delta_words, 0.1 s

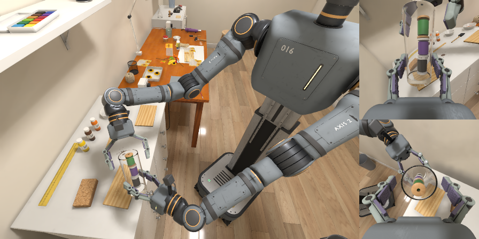R -155 504 256, 28 62 -73, -93 0 -36, 106. L -142 556 223, -85 9 52, 51 34 79, 60. Camera 743, 1 74 67, 100 -2 0

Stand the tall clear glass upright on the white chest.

R right 0 close 40 L up 1 tipaway 0 close 10
